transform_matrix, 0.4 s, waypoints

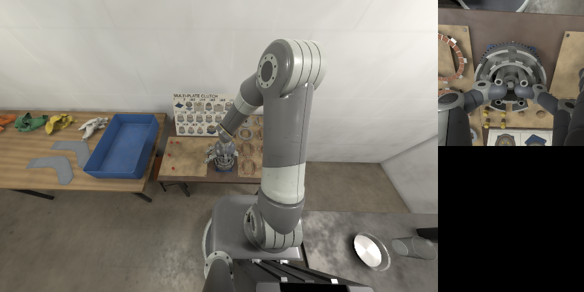R 438 138 81, 0 0 -100, 0 100 0, 11, tips 0 -18 158, 30 114 166, 0 16 159, -30 112 166. Camera 10 158 875, 55 1 -84, 3 -100 0
matrix: -1.000 0.003 0.002 0.438 0.003 1.000 0.005 0.138 -0.002 0.005 -1.000 0.081; gripper: 0.011; thumb: 0.000 -0.018 0.158; index: 0.030 0.114 0.166; middle: 0.000 0.016 0.159; ring: -0.030 0.112 0.166

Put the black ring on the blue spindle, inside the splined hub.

matrix: -1.000 -0.004 0.000 0.438 -0.004 1.000 0.002 0.138 0.000 0.002 -1.000 0.084; gripper: 0.016; thumb: 0.000 -0.022 0.159; index: 0.030 0.124 0.157; middle: 0.000 0.018 0.160; ring: -0.030 0.124 0.157
